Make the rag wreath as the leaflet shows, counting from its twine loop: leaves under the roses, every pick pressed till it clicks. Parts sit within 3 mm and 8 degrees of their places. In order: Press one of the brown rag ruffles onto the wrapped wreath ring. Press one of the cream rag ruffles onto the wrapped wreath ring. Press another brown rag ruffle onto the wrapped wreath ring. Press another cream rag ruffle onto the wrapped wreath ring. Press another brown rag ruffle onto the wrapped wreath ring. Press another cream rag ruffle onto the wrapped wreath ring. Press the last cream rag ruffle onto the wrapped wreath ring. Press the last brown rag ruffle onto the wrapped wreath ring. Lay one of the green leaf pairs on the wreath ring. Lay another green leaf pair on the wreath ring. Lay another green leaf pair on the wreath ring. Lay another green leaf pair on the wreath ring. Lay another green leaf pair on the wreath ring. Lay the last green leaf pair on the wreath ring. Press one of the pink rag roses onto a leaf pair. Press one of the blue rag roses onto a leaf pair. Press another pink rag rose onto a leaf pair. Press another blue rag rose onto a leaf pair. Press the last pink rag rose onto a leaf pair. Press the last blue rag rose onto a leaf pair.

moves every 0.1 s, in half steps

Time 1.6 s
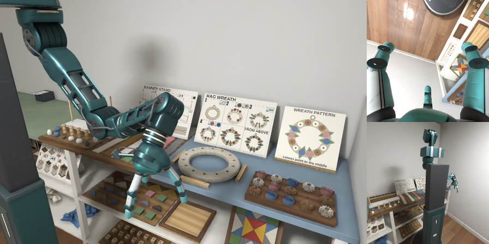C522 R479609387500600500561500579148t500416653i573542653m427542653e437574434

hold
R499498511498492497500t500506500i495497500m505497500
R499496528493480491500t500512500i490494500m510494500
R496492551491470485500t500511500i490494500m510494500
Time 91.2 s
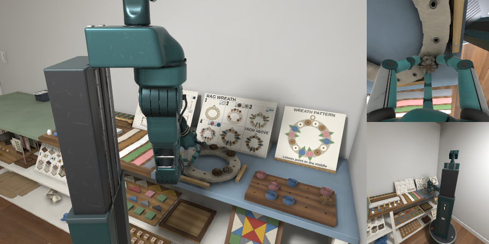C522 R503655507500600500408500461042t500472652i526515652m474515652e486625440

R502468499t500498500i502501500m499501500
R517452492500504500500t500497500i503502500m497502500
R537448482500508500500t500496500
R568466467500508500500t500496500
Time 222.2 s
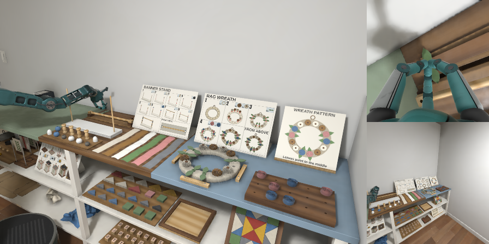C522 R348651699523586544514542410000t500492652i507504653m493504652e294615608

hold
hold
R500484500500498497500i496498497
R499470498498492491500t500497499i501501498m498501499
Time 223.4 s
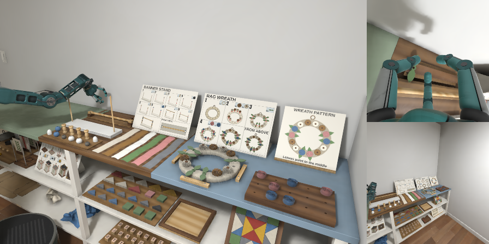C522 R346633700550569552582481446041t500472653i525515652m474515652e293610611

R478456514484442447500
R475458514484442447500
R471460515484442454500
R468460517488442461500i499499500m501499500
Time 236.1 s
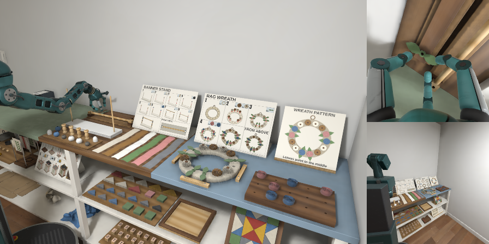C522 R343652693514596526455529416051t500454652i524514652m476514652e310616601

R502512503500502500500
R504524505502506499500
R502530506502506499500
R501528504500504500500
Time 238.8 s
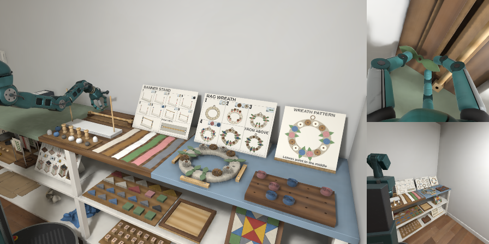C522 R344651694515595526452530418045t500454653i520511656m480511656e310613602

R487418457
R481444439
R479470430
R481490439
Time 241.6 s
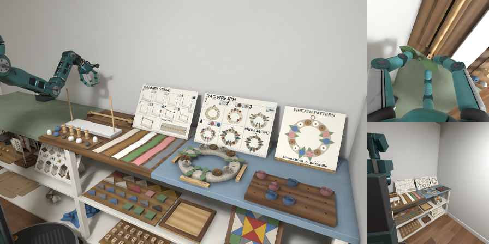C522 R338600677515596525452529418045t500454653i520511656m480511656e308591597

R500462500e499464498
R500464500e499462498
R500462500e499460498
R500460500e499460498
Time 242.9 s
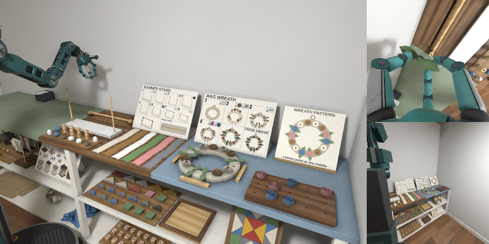C522 R338587677515596525452529418045t500454653i520511656m480511656e308576596

B499500487
R502500499 B498500477
R503500498 B497500469
B496500461
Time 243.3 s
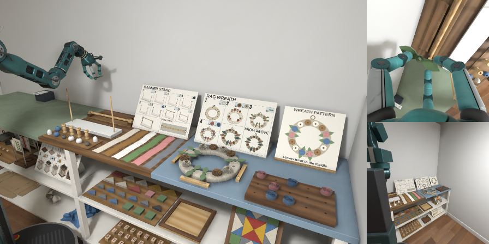C522 R350587671517596524446529421045t500454653i520511656m480511656e312576593

B496500453
R500498497 B495500446
B495500440
R502500499500502500500 B494500434
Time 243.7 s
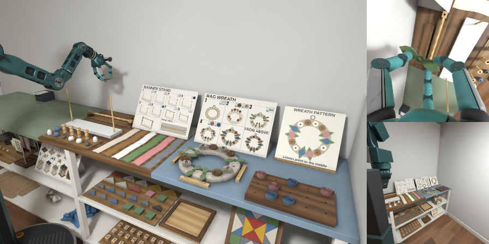C522 R373587655521596521433529432045t500454653i520511656m480511656e322576585

B494500429
R502498499 B493500425
B493500422
B492501419
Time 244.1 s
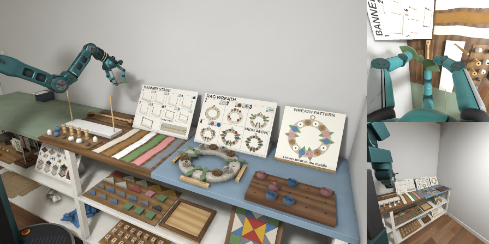C522 R399587627525596515419529449045t500454653i520511656m480511656e333576572

R499500498 B492501417
B493501416
B493501417
B493501419
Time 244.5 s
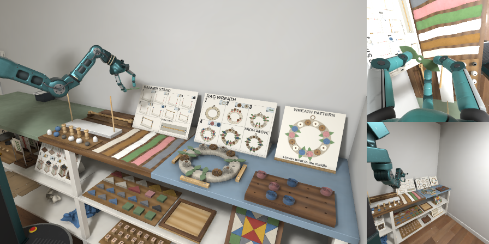C522 R420587591528596509409529471045t500454653i520511656m480511656e342576553

B493501421
B493500424
B493500429
B494500434
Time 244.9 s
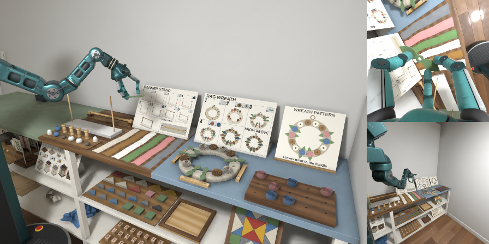C522 R430587555529596502405529492045t500454653i520511656m480511656e346576535

B495500439
R501500502 B495500446
R501500502 B495500453
B496500461
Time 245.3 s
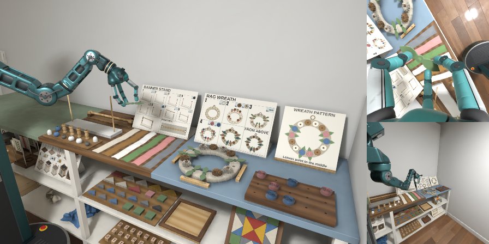C522 R432587529529596498405529507045t500454653i520511656m480511656e347576522

B497500469
R500498503 B498500477
R500500503 B499500485
R501500504
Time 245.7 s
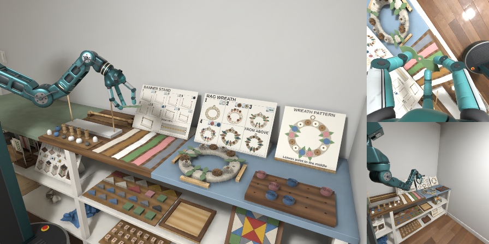C522 R432587519529596496405529513045t500454653i520511656m480511656e346576516

B503500500
B508500501
B514500501
B520500501
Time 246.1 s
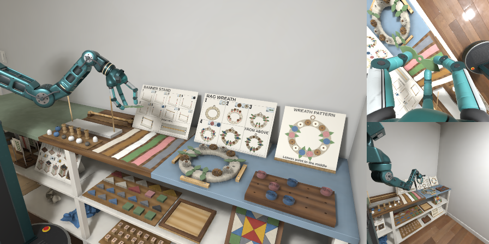C522 R435586517529595496405530513045t500454653i520511656m480511656e349576514

B526500501
B531500501
B536500502
R502502499 B542500502
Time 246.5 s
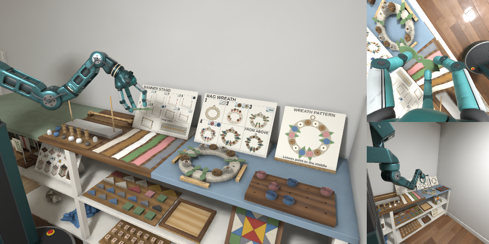C522 R447587509529596496405530513045t500454653i520511656m480511656e360576507

B547500501
B551500501
B555500501
B559500500
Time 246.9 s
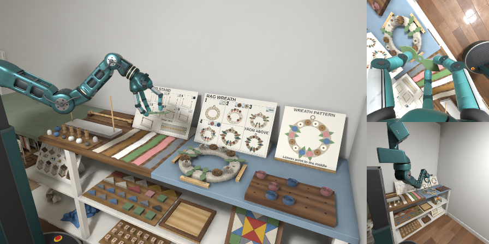C522 R466587497529596496405530512045t500454653i520511656m480511656e378576495

B562500500
B565500500
B567500501
B570500501
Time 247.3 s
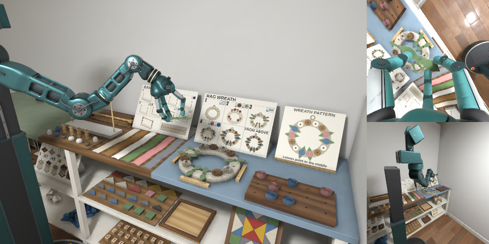C522 R490587481529596496405529512045t500454653i520511656m480511656e401576480

B572500501
B573500500
B574500500
B574500501
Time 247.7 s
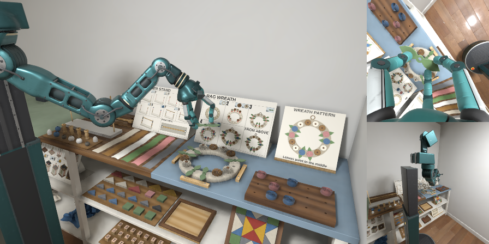C522 R517587464529596496405529512045t500454653i520511656m480511656e427576462

B574500501
B574500501
B573500500
B571500500
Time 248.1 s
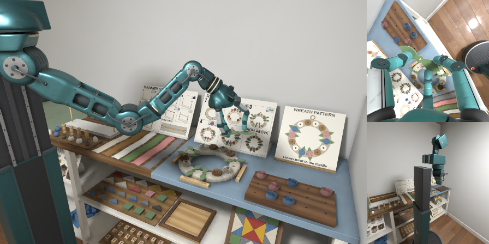C522 R544587447529596496405529512045t500454653i520511656m480511656e454576445

B569500500
B566500501
B563500501
B560500501
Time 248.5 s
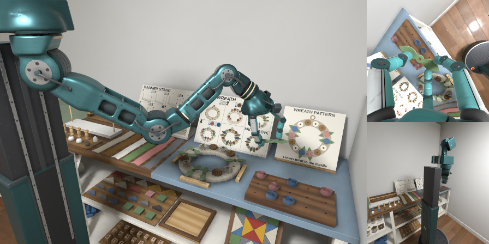C522 R567587431529596496405529512045t500454653i520511656m480511656e478576429

B556500500
B552500500
B548500500
B544500501
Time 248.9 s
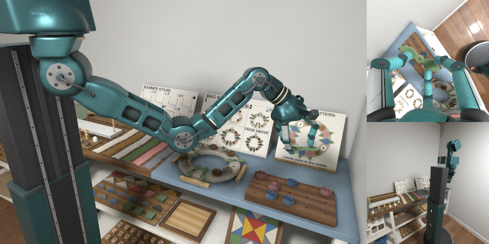C522 R584587420529596496405529512045t500454653i520511656m480511656e498576416

B539500501
B533500500
B528500500
B522500500
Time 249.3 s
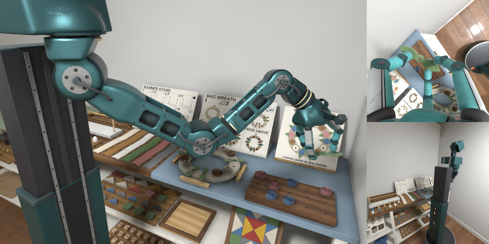C522 R598587412529596496405529512045t500454653i520511656m480511656e510576408

B517500500
B511500500
hold
B503500504
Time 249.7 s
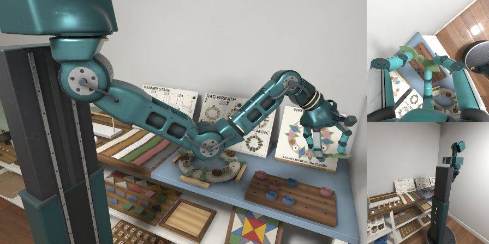C522 R601587410529596496405529512045t500454653i520511656m480511656e514576405

B506500512
B512501523
R503502500500498500500 B517501534
B523501544
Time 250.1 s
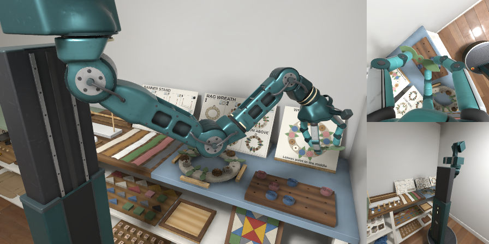C522 R603586419530595498405530505045t500454653i520511656m480511656e518576408

B528502553
B532502561
R501500504 B534502566
B537503572
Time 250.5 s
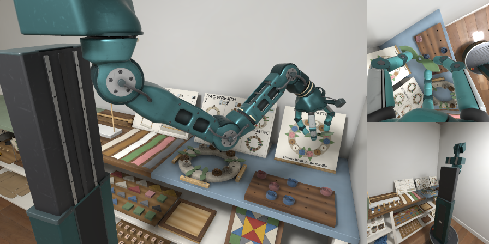C522 R610587444529596504405530488045t500454653i520511656m480511656e528576418

B539503577
B541503578
B541503578
B541503579
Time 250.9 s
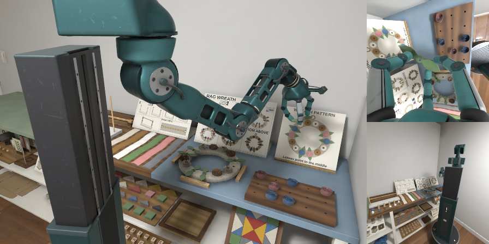C522 R611587482527596511412530463045t500454653i520511656m480511656e537576434

R498500501 B540503576
B538503573
B535503568
B532502561
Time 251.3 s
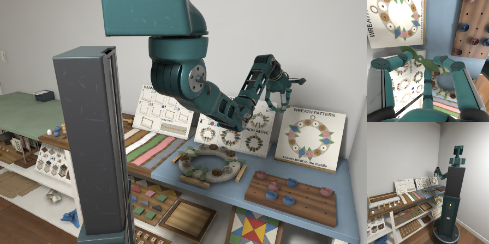C522 R604587513524596517422529445045t500454653i520511656m480511656e542576450

R499500498 B528502552
B524502545
B519501536
R499498498 B513501525
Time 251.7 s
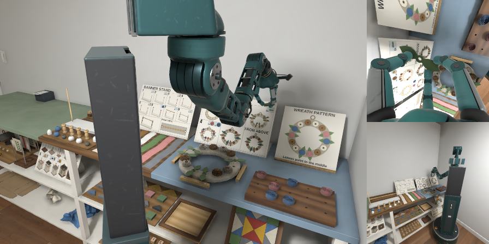C522 R598587529522596520429529436045t500454653i520511656m480511656e544576461

B507501515
R499496496
hold
hold
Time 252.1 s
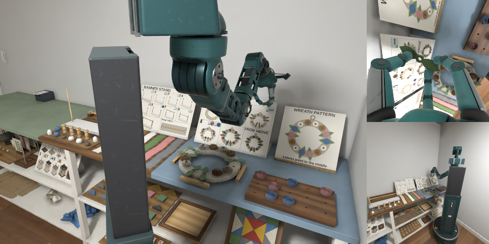C522 R596587532522596520431530434045t500454653i520511656m480511656e545576463

hold
hold
R487510500503506508500 B500500500
R469520499507512519500
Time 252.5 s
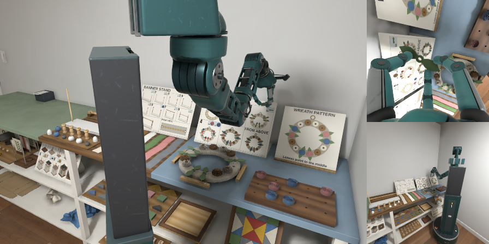C522 R594588532518596521428528437045t500454653i520511656m480511656e544577463

R446534496510518533500
R431542495511526547500
R422550497512534561500
R426548499511542573500
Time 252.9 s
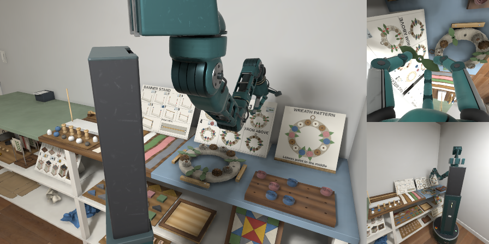C522 R578598531487595530410501456045t500454653i520511656m480511656e543581460

R443536498511550573500
R460524501510558568500
R464520505507558568500
R461520508506558566500
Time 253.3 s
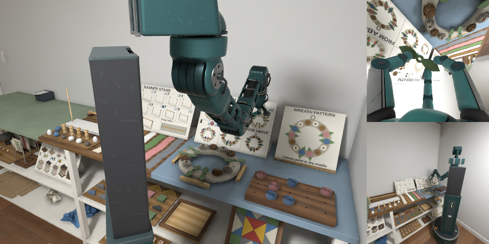C522 R569603532460579546409460489045t500454653i520511656m480511656e545583457

R472516509502558559500
R485510509500560553500
R495510506498560552500
R501512507498558552500
